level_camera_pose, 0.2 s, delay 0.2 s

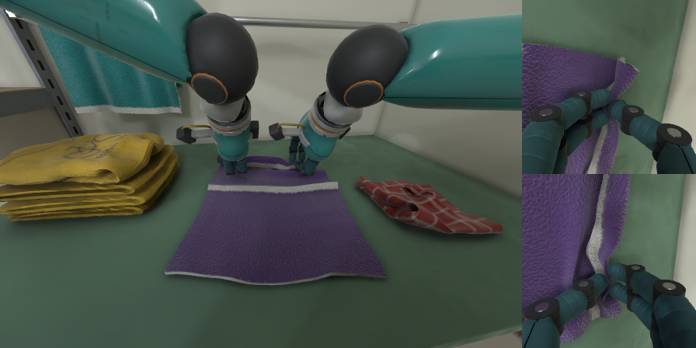R 86 174 365, -8 75 66, -9 -66 74, 0, tips 0 -10 146, 12 7 148, -12 8 148. L -53 169 354, -6 75 66, -9 -66 75, 0, tips 0 9 146, 12 -6 146, -12 -6 147. Base. Head 0 30. Camera 1063, 0 50 87, 100 0 0
R522544341492575566491434574000t500500500i500500500m500500500 L487542339494575566491434575000t500500500i500500500m500500500 B500500500 E500500

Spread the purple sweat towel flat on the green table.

R522544341492576564490436576000t500514494i500488495m500487494 L487542337494576564491436576000t500487494i500507497m500509496
